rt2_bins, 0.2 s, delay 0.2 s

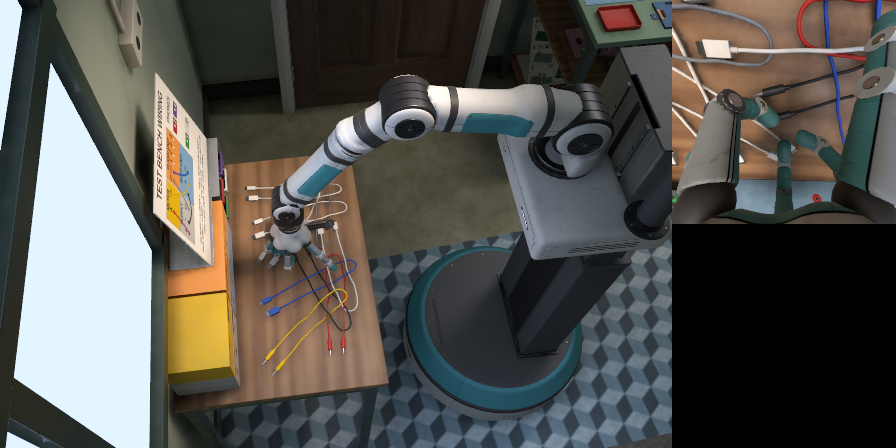R 662 -29 810, 0 0 -100, 77 64 0, 29, tips 0 -23 132, 113 -37 129, 13 18 133, -13 18 133, -113 -37 129. Base. Camera 628 781 2360, -5 -49 -87, -99 11 0

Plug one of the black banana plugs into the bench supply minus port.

0 128 128 121 128 128 128 208 128 128 128 128 128 128 128 128 128 128 128 128 128 128 128 128 128 128
